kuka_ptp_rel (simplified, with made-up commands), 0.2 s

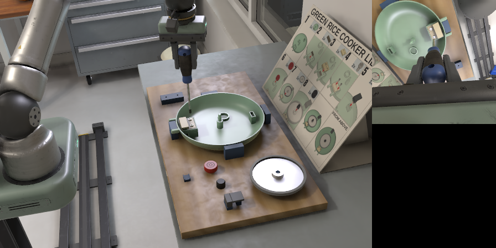R joints -67 53 -104 104 51 92 65, 477 39 236, 0 0 -100, -95 31 0, 33. Torso joints 486. Camera 349 -932 778, 9 79 -60, 98 -17 -7

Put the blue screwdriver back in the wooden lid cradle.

PTP_REL {A1 -0.47, A2 -3.08, A3 3.93, A4 -3.99, A5 -1.83, A6 -1.42, A7 -14.47}
GRIP(0.7)
